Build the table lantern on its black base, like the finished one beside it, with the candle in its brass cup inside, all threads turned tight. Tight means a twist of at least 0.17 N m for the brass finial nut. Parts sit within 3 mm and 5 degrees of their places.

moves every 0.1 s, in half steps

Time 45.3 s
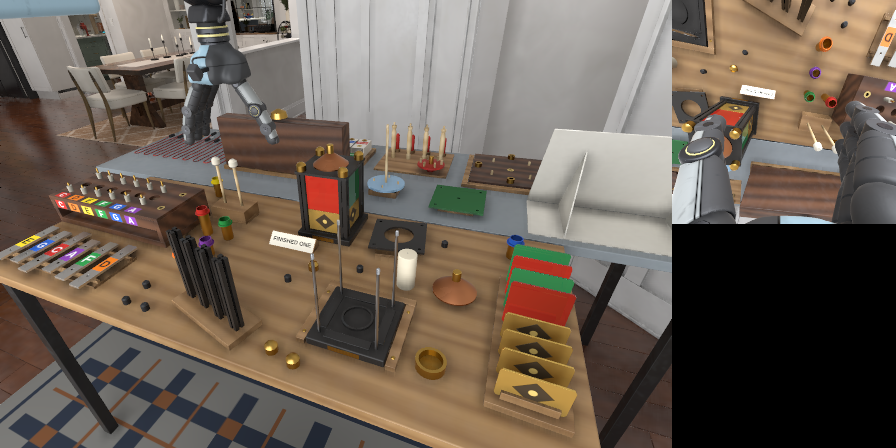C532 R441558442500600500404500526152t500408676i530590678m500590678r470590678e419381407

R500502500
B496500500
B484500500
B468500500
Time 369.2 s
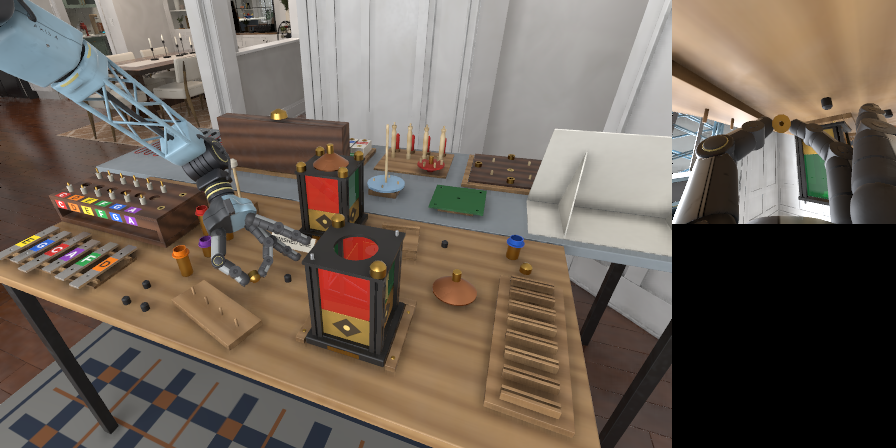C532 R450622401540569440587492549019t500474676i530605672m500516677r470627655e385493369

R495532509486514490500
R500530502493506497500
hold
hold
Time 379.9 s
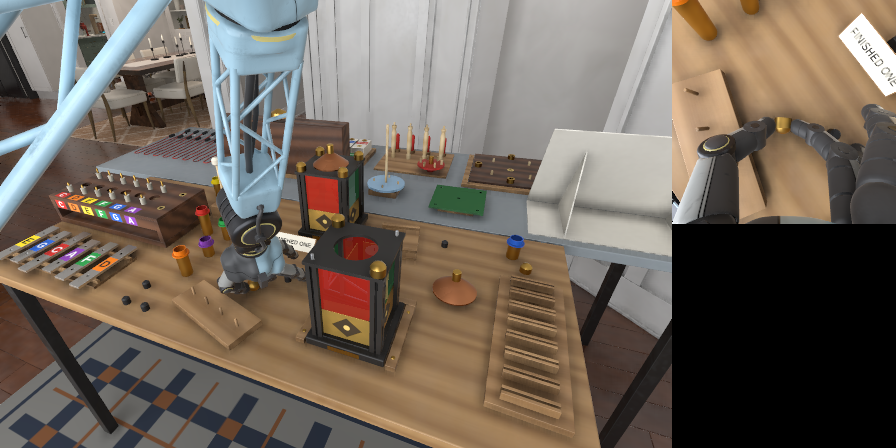C532 R450628399480588543588497547018t500477676i530608669m500518677r470609669e487469314

Rt500509497i500506496r500506496
Ri500506496r500506496
Ri500506496r500506496
Ri500506496r500506495
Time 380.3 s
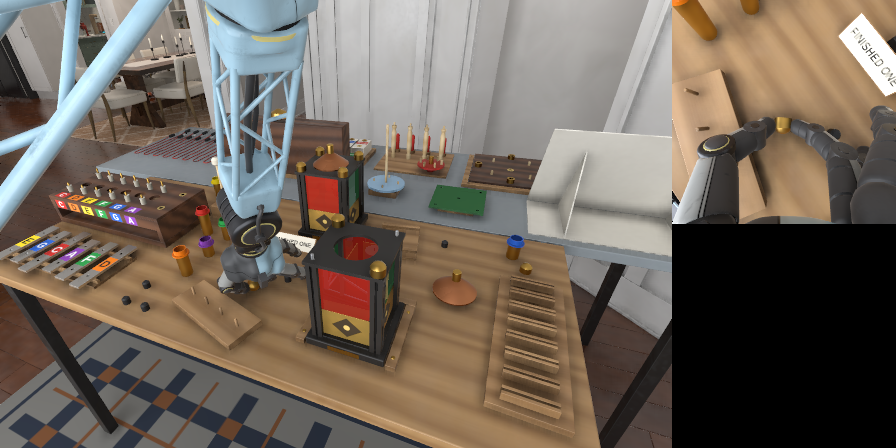C532 R450628399480588543588497547018t500477676i530615665m500518678r470617664e487469314

hold
hold
hold
R500500500
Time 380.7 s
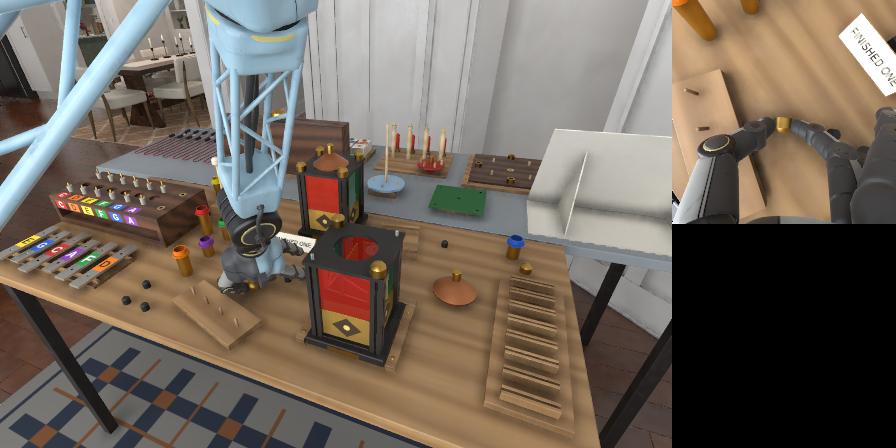C532 R450628399480588543588497547018t500477675i530619662m500518678r470616665e487469314

R500498500
R500494500
R500492500
R500490500
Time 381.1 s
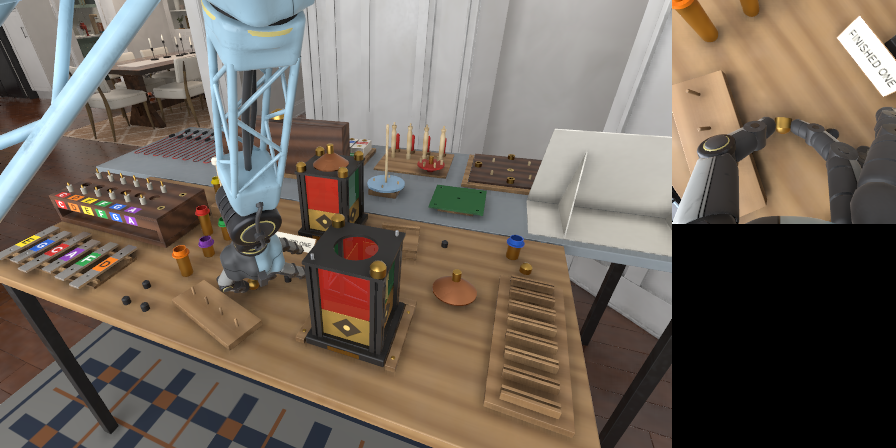C532 R450627399480588544588497547018t500477676i530619662m500518678r470616665e486468313

R500490500
R498494500495500497500
R498496500491502493500
R496498503489502492500
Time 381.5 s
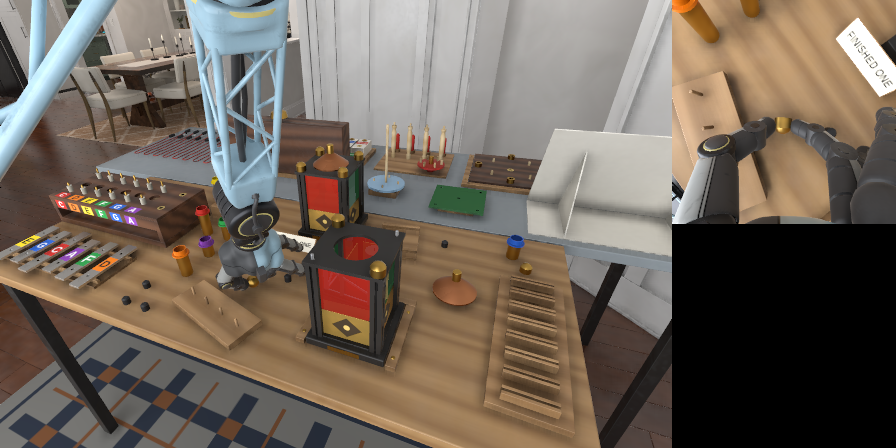C532 R450625399482589541588496547018t500477676i530619662m500518678r470616665e479464316

R498498502489502492500
R500498502487502492500
R498498502487504492500
R496498503487504492500
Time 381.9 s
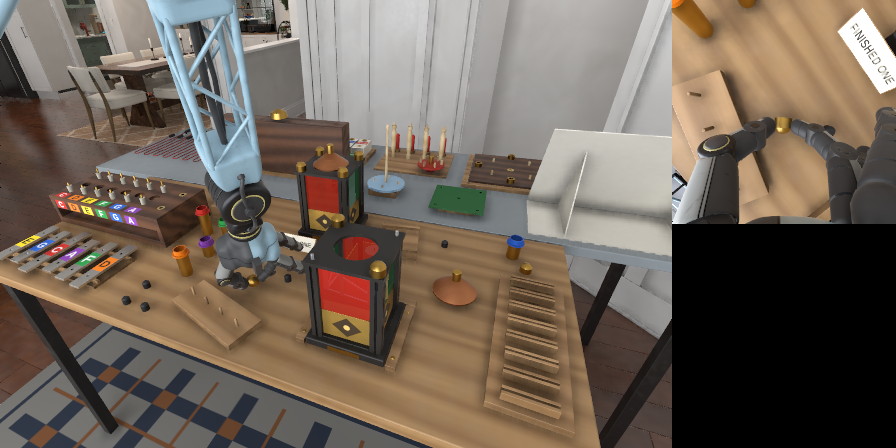C532 R450625399487593534589495546018t500477676i530619662m500518678r470616665e462457324

R500498500489502492500e406476534
R500498502489502492500e409482529
R498498500486502490500e413486528
R498500500486502490500
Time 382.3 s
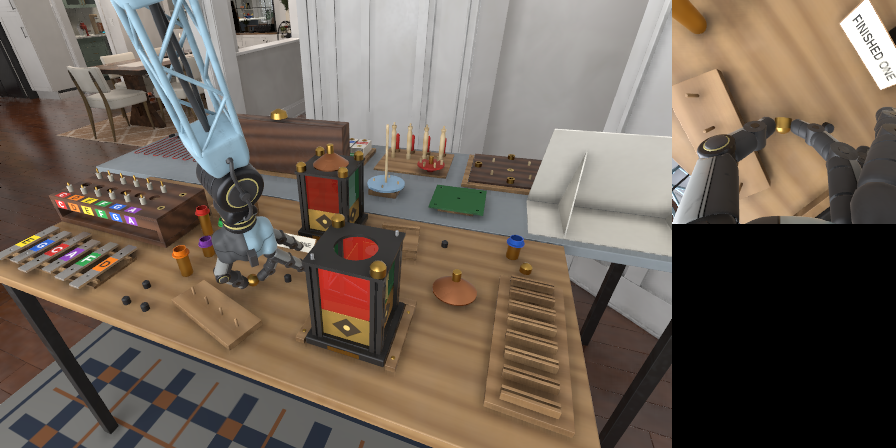C532 R450624399493596527589495545018t500477676i530619662m500518678r470616665e446455330

R498498502486502490500
R498500502487504492500
R497500505484502490500
R499500504482502488500e421506527
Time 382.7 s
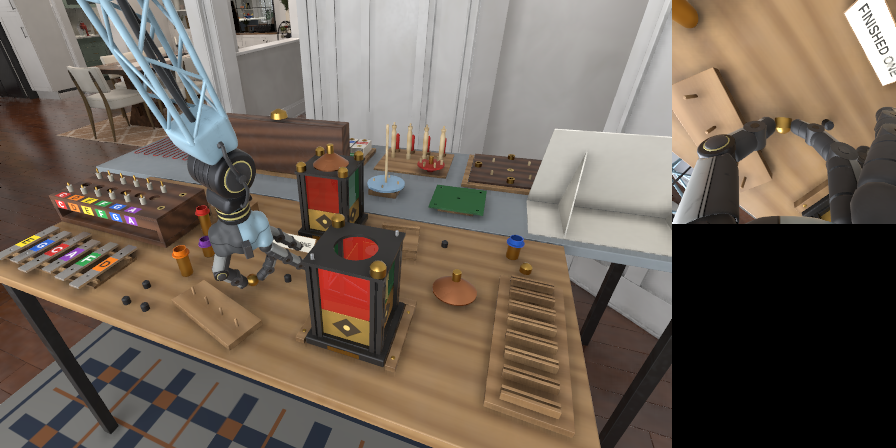C532 R450624400499598518590493543018t500477675i530619662m500518678r470615665e431454336

R499500504480502489500
R501502504476502487500e430514530
R499502506471502484500e429522538
R497502508467502480500e426532545
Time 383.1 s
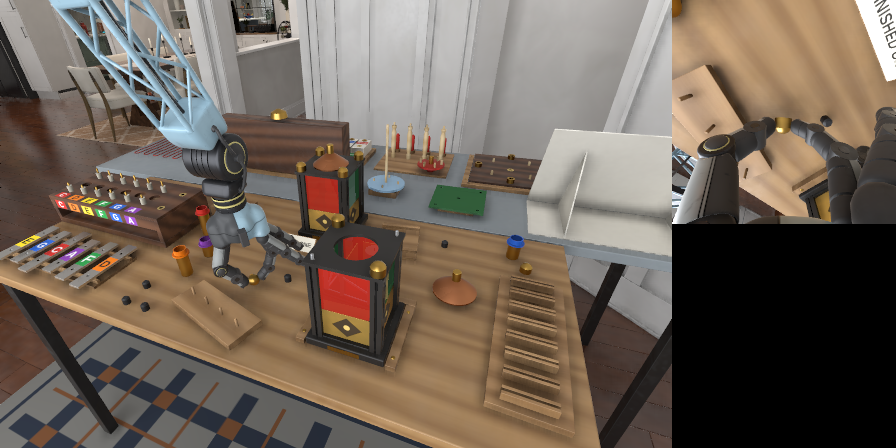C532 R450623400507600502590493543018t500477675i530619662m500518678r470615665e418457342

R497502508462504477500e422542551
R499504508460504477500e421552556
R499504510460504477500e427560557
R499506508460502477500e435566558
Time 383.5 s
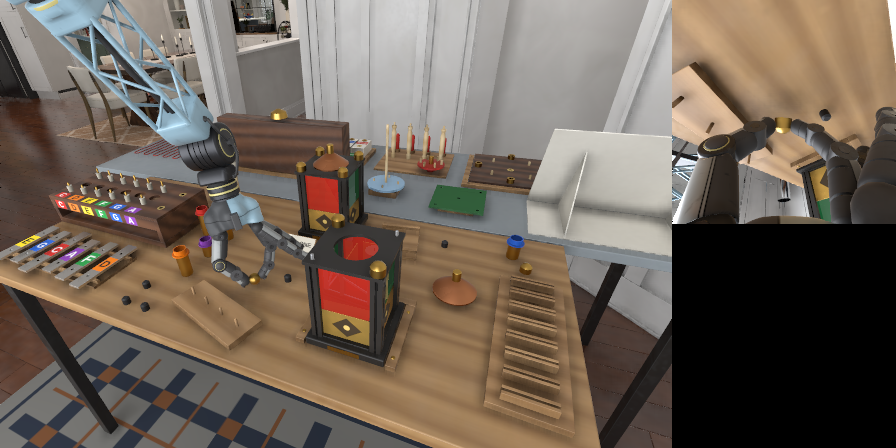C532 R450623402521595477590491543018t500477675i530619662m500518678r470615665e404467353

R497508507460502477500
R497512507461504479500
R497514505459504480500
R499516504459504480500
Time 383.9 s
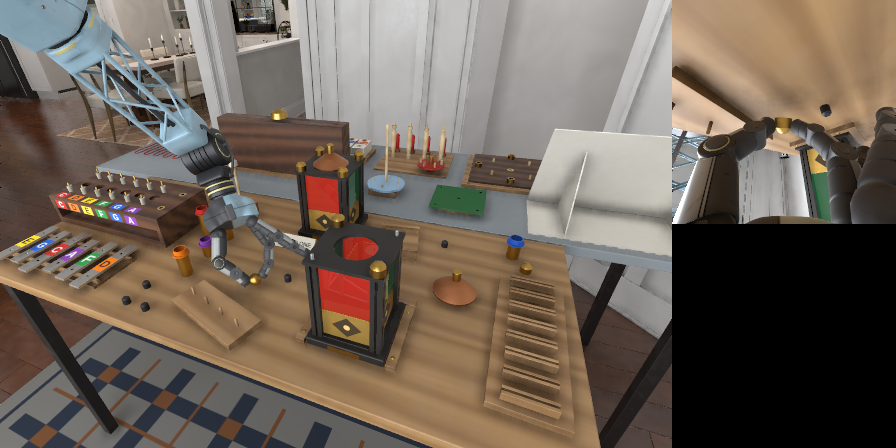C532 R450624402533582452590489543018t500477675i530619662m500518678r470615665e394482364

R499518504461504481500
R498516502467504484500
hold
hold
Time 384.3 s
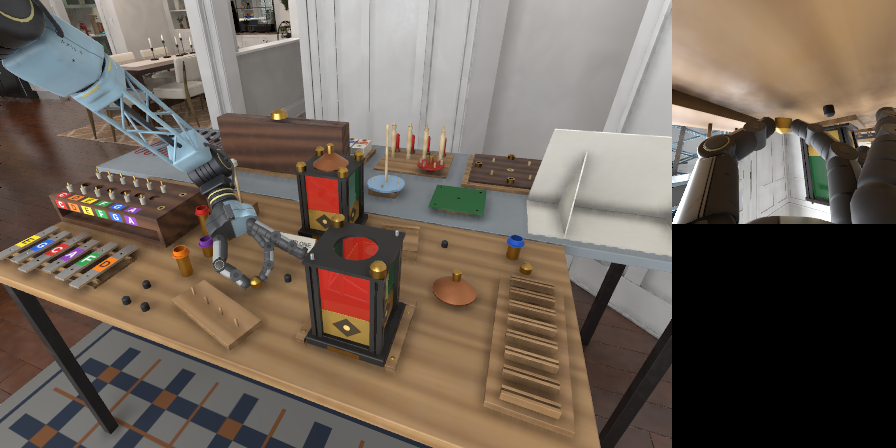C532 R449625403539566436589489543018t500477675i530619662m500518678r470615665e390497373

hold
hold
R500504500
R500506500498500502500
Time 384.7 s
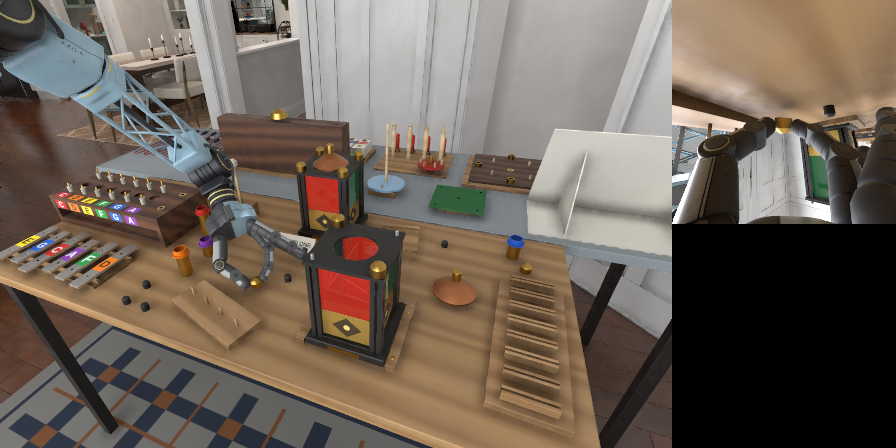C532 R449626402539566436589489543018t500477675i530619662m500518678r470615665e390497373

R502510500499500504500
R502512500
R502510500
R500510500
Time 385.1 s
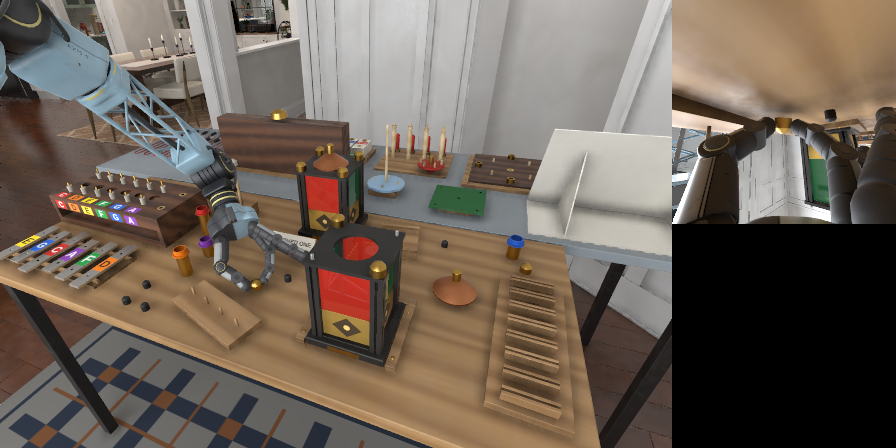C532 R450627402538566435590491543018t500477675i530619662m500518678r470615665e391499374

R500510500
R500508500
R500506500
R500502500
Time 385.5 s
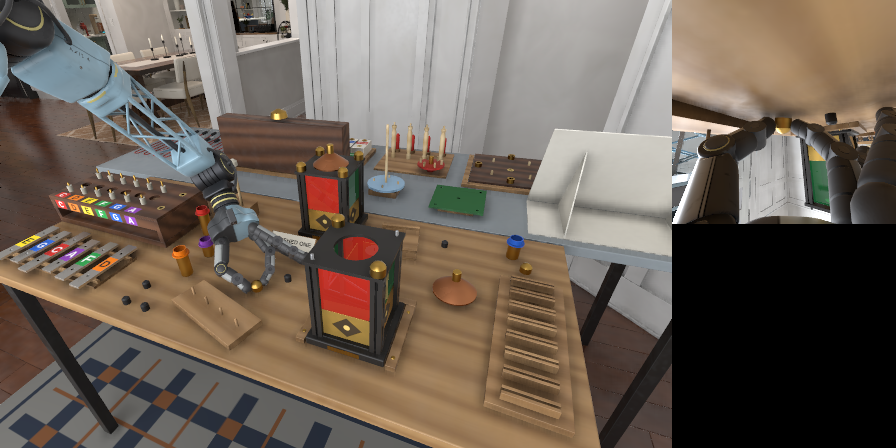C532 R450628402538566435590491544018t500477675i530619662m500519678r470615665e391499374

hold
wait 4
Rt500506498i500504497m500491497r500502499
Rt500502499i500501499m500497499r500501500
Rt500499500i500499501m500501500
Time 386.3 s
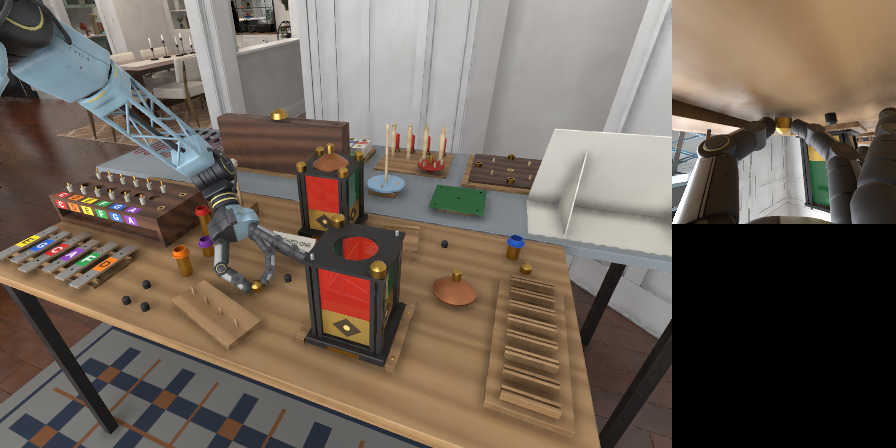C532 R450628402538566435590491544019t500477675i530622660m500519678r470616664e391499374

hold
Rt500499500
Rt500498500m500500499
Rt500496500m500503499
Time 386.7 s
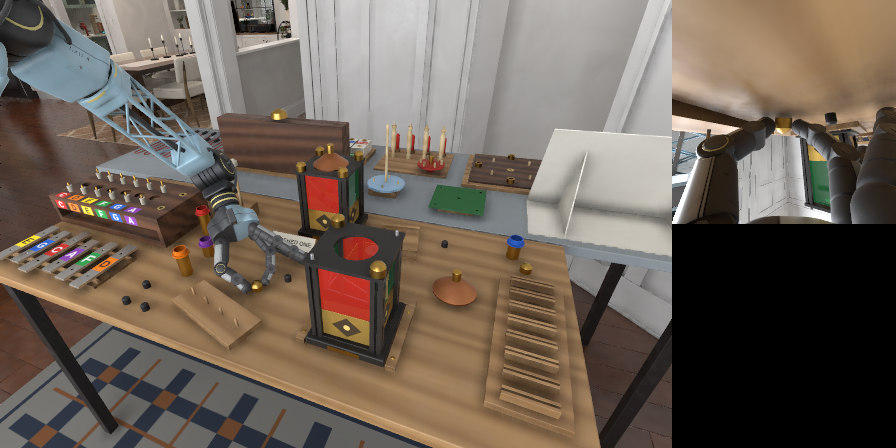C532 R450628402538566435590491544022t500476675i530620661m500521678r470615665e391499374

Rt500491500i500501499m500508500r500504497
Rt500491500i500503497r500507495
Rt500491501i500504496r500506495
Rt500493501r500506495
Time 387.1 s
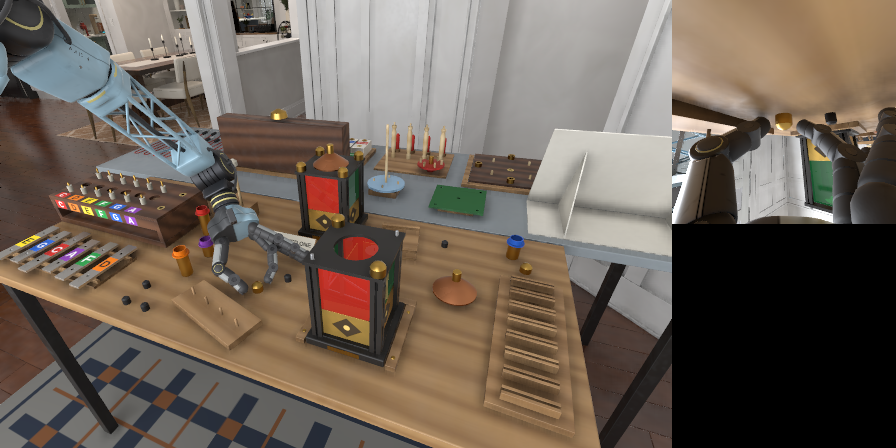C532 R450628402538566435590491544036t500469675i530622659m500528678r470620661e391499374

Ri500503498r500504496
hold
Rr500502498
Rr500503497
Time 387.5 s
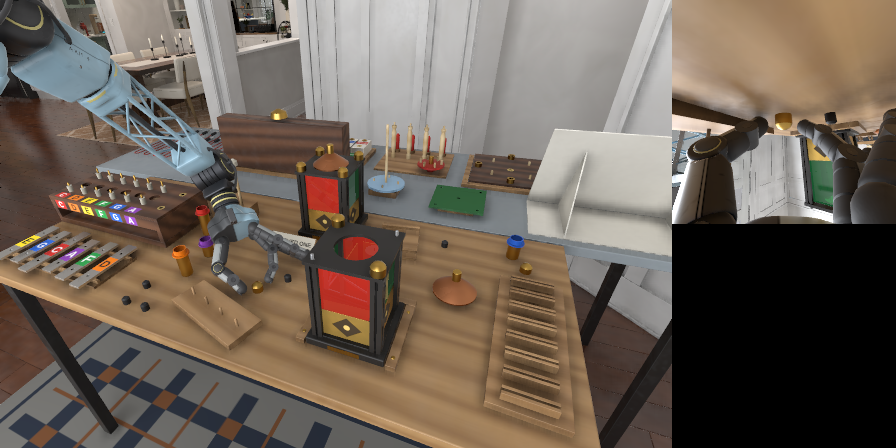C532 R450628402538566435590491544039t500466675i530625657m500529678r470620661e391499374

Rt500498501r500503497
Rr500505496
Rr500505496
Rt500499501
hold
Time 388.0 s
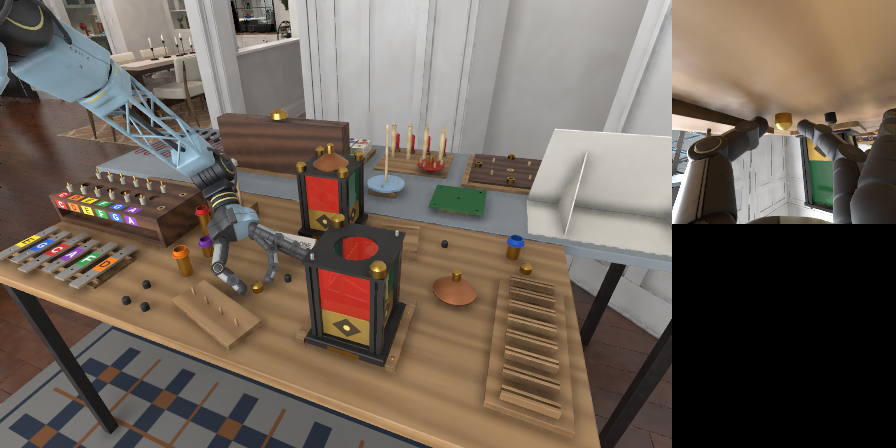C532 R450628402538566435590491544039t500466676i530625657m500529678r470623658e391499374

R500488498
R502466498502500502500t500499501
R501450496515496508500t500501500e492430461
R503452493533492520500t500503499e481400438
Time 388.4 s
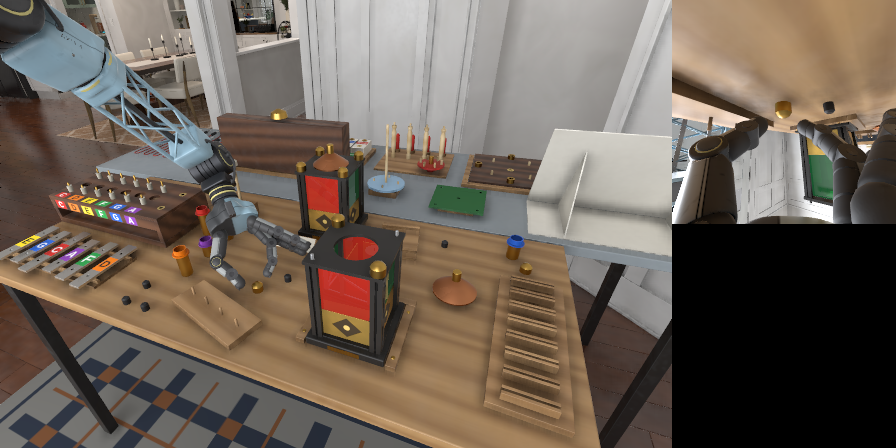C532 R450623402537569438589491544039t500466677i530625657m500529678r470624657e391493371

R505458489546490528500e476384419
R506462487553490533500e487382409
R507468489553488535500t500502500e507388408
R505472491552482537500e532398413
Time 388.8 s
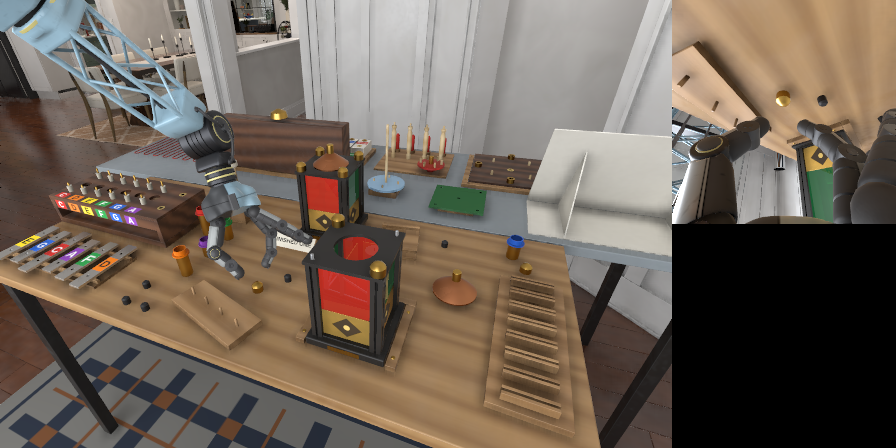C532 R450615401523592467587495548037t500468676i530625657m500529678r470624657e389471355

R505478493548478538500t500501500e559410421
R507482493543480534500e580422426
R507486495534484527500e576440441
R502494498520490515500e548468465
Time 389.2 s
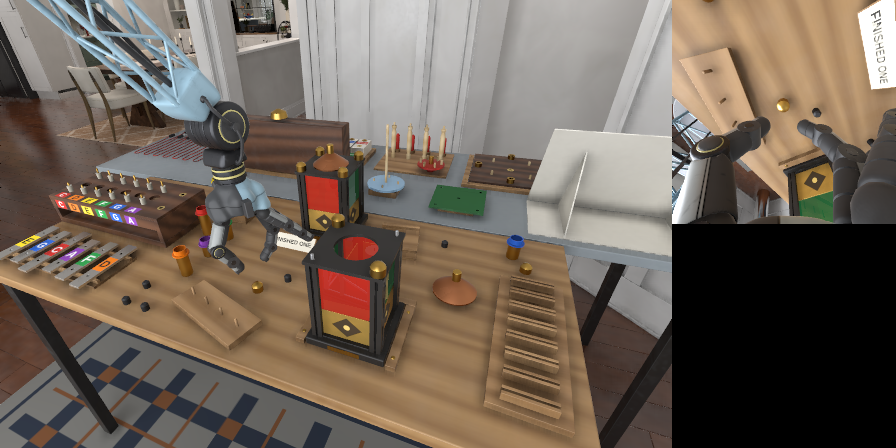C532 R451612400506600495581498558036t500469676i530625657m500529678r470624657e401456341

R498500502507496507500
hold
hold
hold
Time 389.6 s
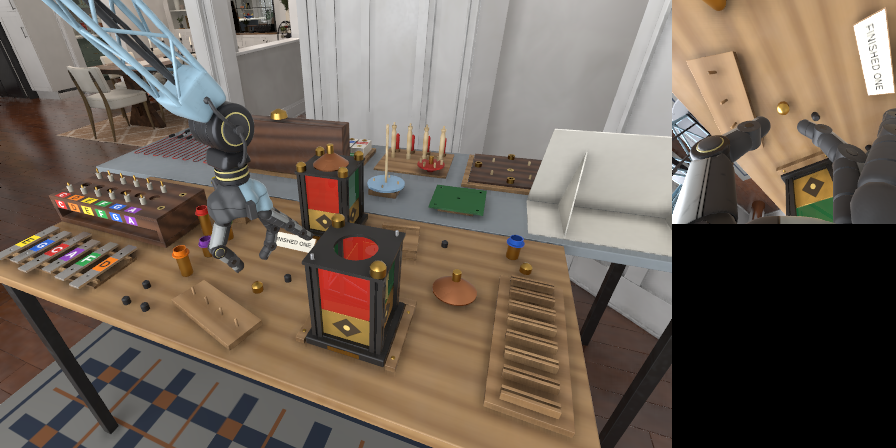C532 R451611401501600501579499561036t500469676i530625657m500529678r470624657e404455340

hold
Rt500498501i500499501m500502501
Rt500486505i500493506m500514504r500493506
Rt500464506i500482513m500535505r500482513
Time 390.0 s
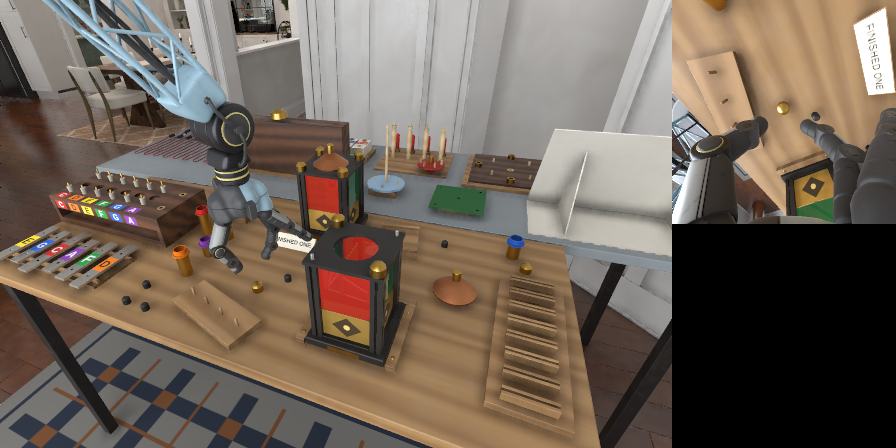C532 R451611400501600501580499561044t500466677i530623659m500533680r470623658e404455340

Rt500451502i500476516m500545502r500476517
Rt500456497i500476514m500541497r500476514
Rt500468494i500482509m500526496r500482509
Rt500483495m500516496
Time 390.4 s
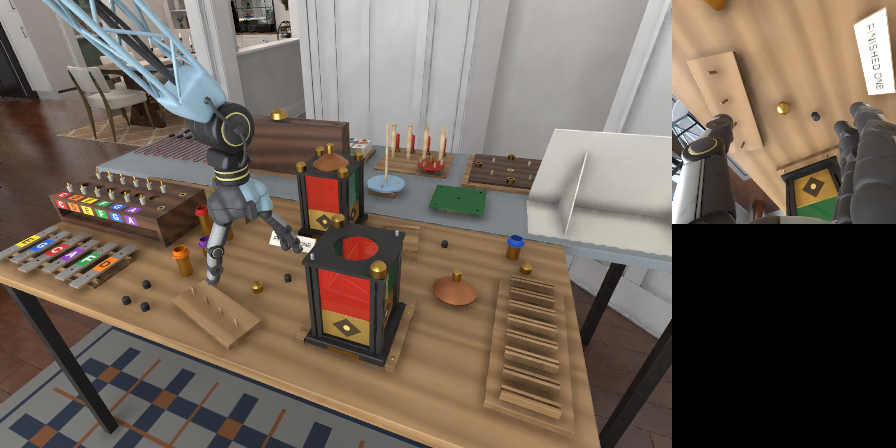C532 R451611400501600501580499561149t500412678i530593677m500585680r470593677e404455340

hold
hold
Rt500500499i500497500m500499499r500496500
R500504500t500505499i500494500m500495499r500493500
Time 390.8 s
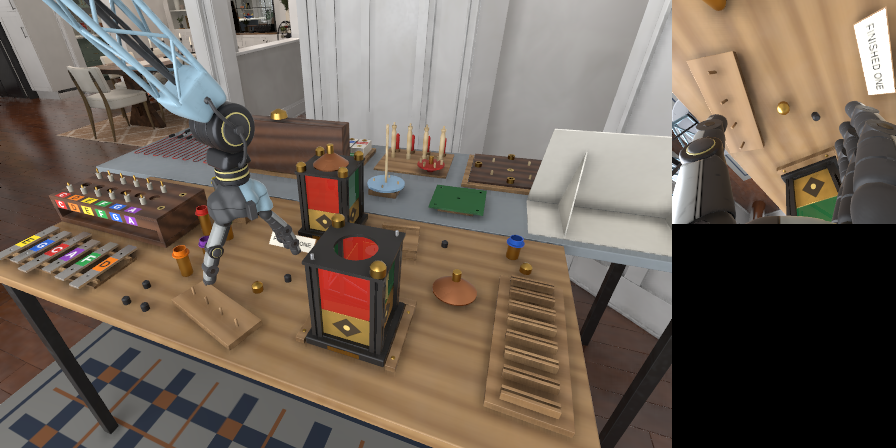C532 R451611400501600501580499561152t500410677i530588678m500588678r470588678e404455340

Rt500508499i500491500m500492500r500491500
R500506500t500510499i500490500m500490500r500491500
R500506498t500509500i500490500m500490500r500490500
R500506498t500508500i500490500m500490500r500490500
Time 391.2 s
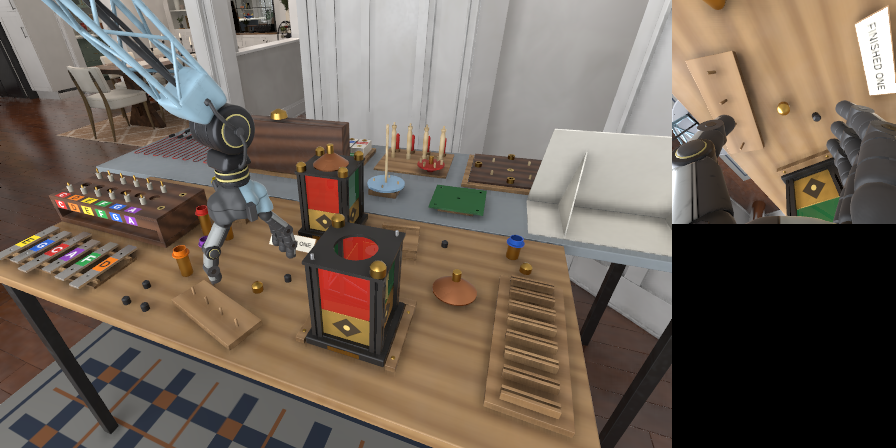C532 R451612400501600500580499561133t500420676i530577679m500577679r470577679e404455340

R500506500t500507500i500490500m500490500r500490500
Rt500506500i500490500m500489500r500490500
R500506500t500506500i500489500m500489500r500489500
R500506500t500507500i500489500m500489500r500489500
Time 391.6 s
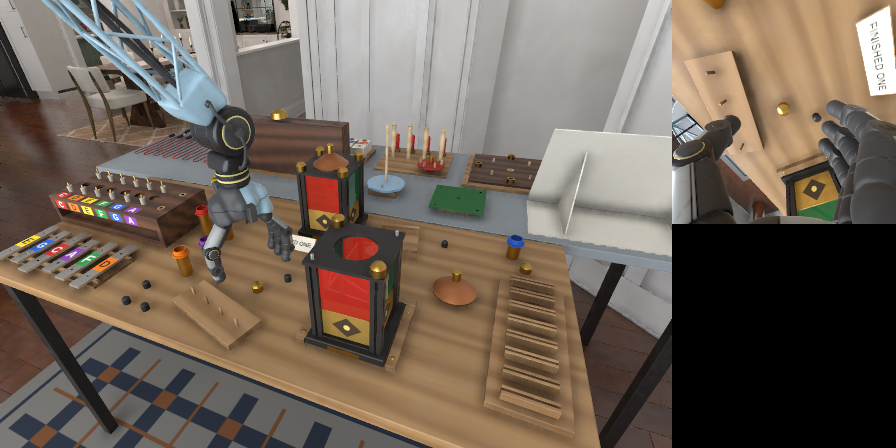C532 R451613400501600500580499561110t500429677i530562679m500562678r470562678e404456341

R500508500t500508500i500489500m500489500r500489500
Rt500509500i500489500m500489500r500489500
R500506500t500509500i500489500m500489500r500489500
R502506500t500510500i500489500m500489500r500489500
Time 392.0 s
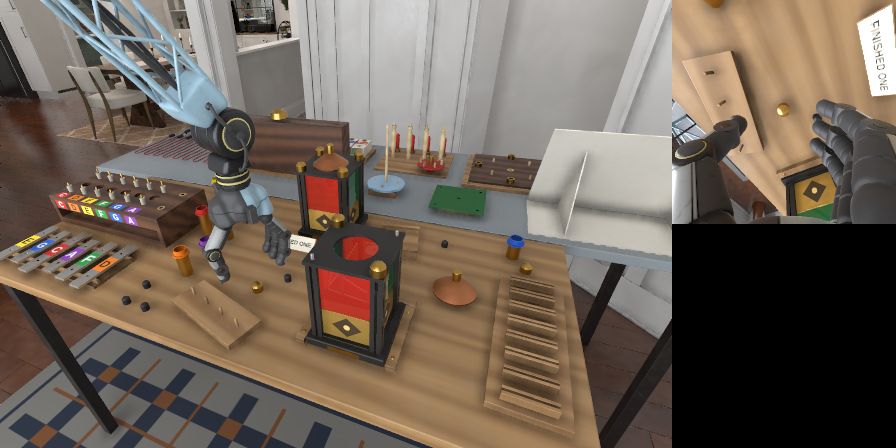C532 R451613400501600501580499561090t500437677i530550679m500550678r470551678e404456341

R502508500t500510500i500489500m500489500r500489500
R500508500t500510499i500489499m500489499r500489499
R500508500t500510499i500489499m500488499r500488499
R500508500t500510499i500489500m500488500r500488500
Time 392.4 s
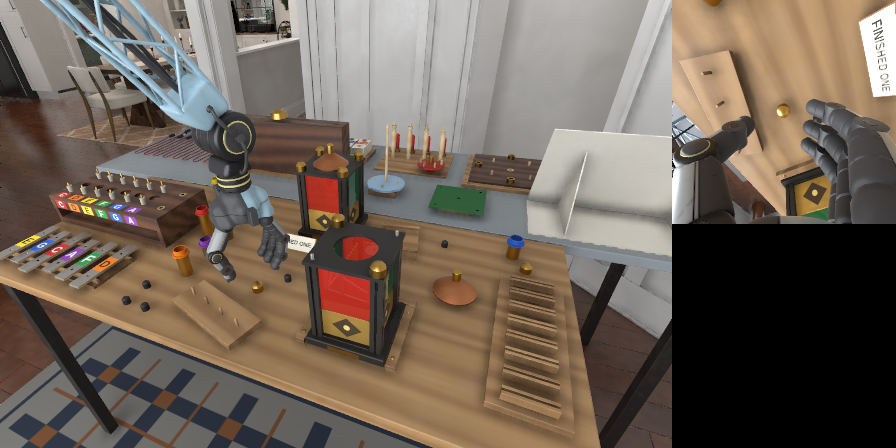C532 R451615401501600501580499561062t500449676i530535678m500535678r470535678e405457342

R500508500t500510500i500495500m500495500r500495500
R500508498t500511500i500496500m500496500r500496500
Rt500512500i500496500m500497500r500496500
R502506500t500512500
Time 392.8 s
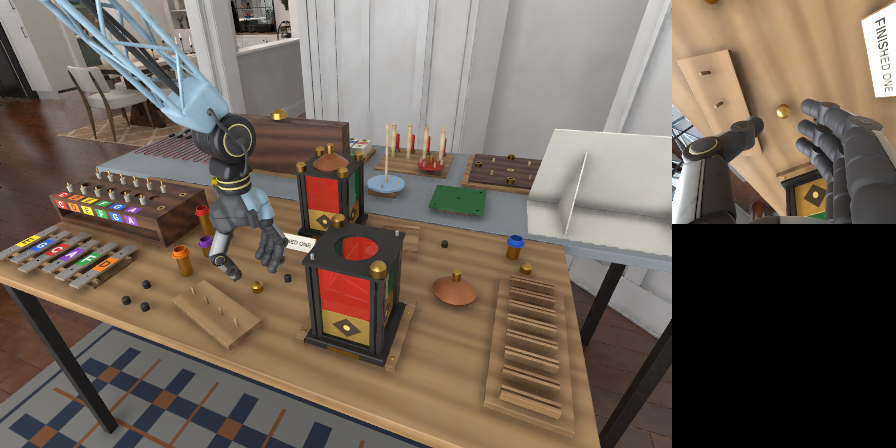C532 R451616400501600501580499561043t500462676i530529678m500529678r470529678e405457343

R500506500t500503500i500498500r500499500
R500508500t500511497i500493498m500493498r500493498
R500508500t500502500i500499500m500499500r500499500
Rt500501500
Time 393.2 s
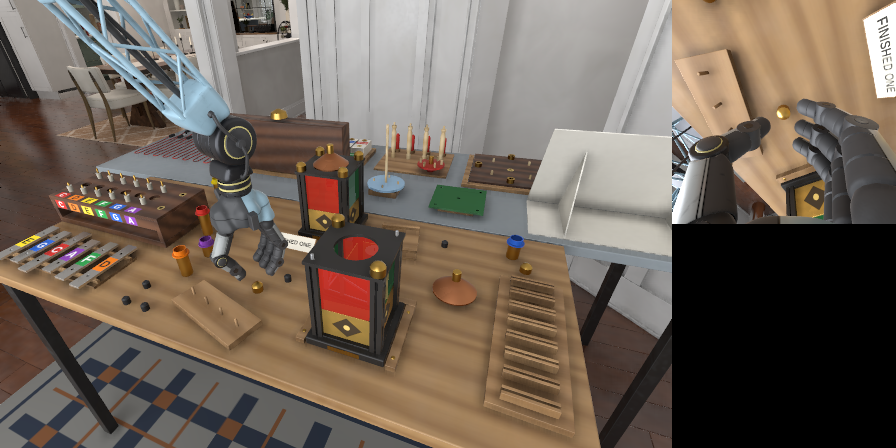C532 R451617400501600500580499561033t500469675i530526677m500525677r470525677e405458343

R500506500t500509498i500496500m500497500r500497500
R500506500t500500501i500501501m500502501r500502501
Rt500501500i500501500m500501500r500501500
R500506500t500498501i500503500m500503500r500503500
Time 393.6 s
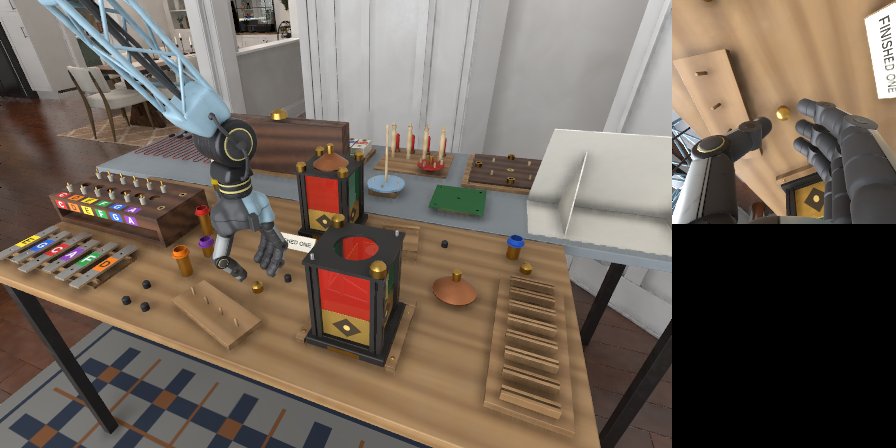C532 R451617400501600500580499561032t500471675i530526678m500526678r470526678e405458344

Ri500502500
R500506500
hold
R500506500
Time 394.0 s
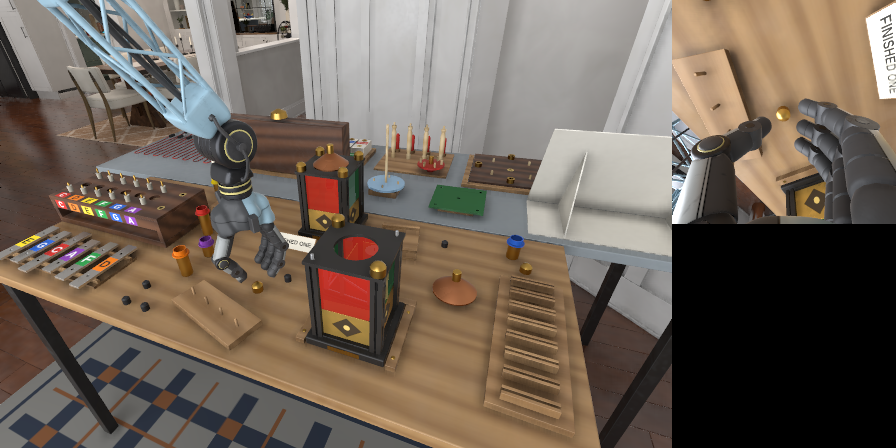C532 R451618400501600501580499561033t500471675i530527678m500528678r470527678e405458344

hold
hold
R500504500
hold
